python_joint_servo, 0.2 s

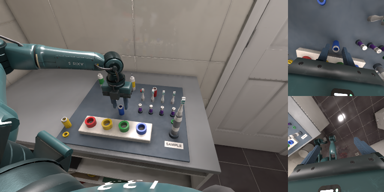R joints -19 137 37 103 -45 89 -145, 395 -271 341, 0 0 -100, 0 -100 0, 110. L joints 102 68 -115 112 -91 75 -116, 407 325 61, 0 0 -100, 35 -94 0, 40. Torso joints 351. Base. Head 29 42. Camera 103 40 485, 65 36 -67, 48 -88 0
right.servo_j([-0.329, 2.389, 0.642, 1.789, -0.792, 1.547, -2.529])
right.gripper.move(0.110)
left.servo_j([1.773, 1.188, -1.999, 1.958, -1.594, 1.317, -2.029])
left.gripper.move(0.040)
torso.move(0.351)
base.move(0.000, 0.000, 0.000)
head.move(0.500, 0.736)

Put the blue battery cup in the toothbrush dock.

right.servo_j([-0.330, 2.388, 0.641, 1.792, -0.794, 1.544, -2.528])
left.servo_j([1.765, 1.176, -2.037, 1.949, -1.611, 1.273, -2.025])
torso.move(0.352)
head.move(0.498, 0.736)
